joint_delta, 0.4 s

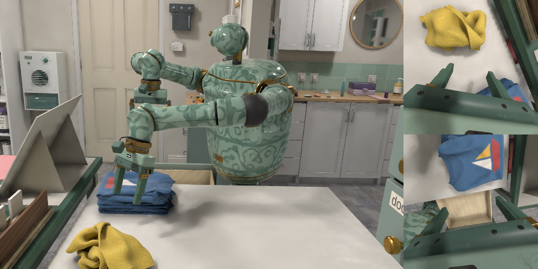R joints 115 7 -89 85 142 -116 54, 473 23 1054, 2 -2 -100, 89 -45 3, 110. L joints 104 38 -101 73 107 -85 81, 654 289 931, 27 6 -96, 32 -95 3, 76. Torso joints 276. Base. Camera 944 1131 1346, -51 -82 -26, -85 52 3

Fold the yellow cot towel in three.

L439465499452367608465488 B500500500
